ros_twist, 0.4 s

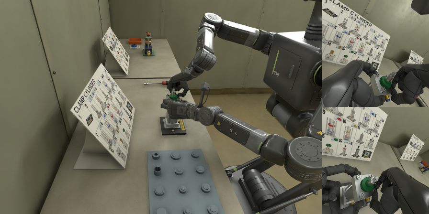R 523 -56 148, 0 0 -100, 75 -66 0, 0, tips 17 35 106, 19 58 106, 6 43 70, -10 40 62, -22 40 57. L 543 -9 146, 0 -94 -34, -100 0 0, 52, tips 15 -14 124, 23 -80 125, 6 -81 126, -10 -43 56, -22 -42 51. Base. Camera 682 778 614, -9 -85 -53, -100 9 2

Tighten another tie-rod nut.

right_twist: {linear: {x: -0.003, y: 0.003, z: 0.000}, angular: {x: 0.00, y: 0.00, z: -1.02}}
right_gripper: {position: 0.000}
right_thumb: {thumb_x: -0.003, thumb_y: -0.010, thumb_z: 0.003}
right_index: {index_x: 0.000, index_y: 0.006, index_z: 0.001}
right_middle: {middle_x: 0.000, middle_y: 0.000, middle_z: 0.003}
right_ring: {ring_x: 0.000, ring_y: 0.000, ring_z: 0.003}
right_little: {little_x: -0.001, little_y: 0.000, little_z: 0.003}
left_twist: {linear: {x: 0.001, y: 0.003, z: 0.000}, angular: {x: 0.00, y: 0.00, z: 0.00}}
left_gripper: {position: 0.037}
left_thumb: {thumb_x: 0.000, thumb_y: 0.000, thumb_z: 0.000}
left_index: {index_x: 0.000, index_y: 0.000, index_z: 0.000}
left_middle: {middle_x: 0.000, middle_y: 0.000, middle_z: 0.000}
left_ring: {ring_x: 0.000, ring_y: 0.000, ring_z: 0.000}
left_little: {little_x: 0.000, little_y: 0.000, little_z: 0.000}
cmd_vel: {linear: {x: 0.000, y: 0.000}, angular: {z: 0.000}}
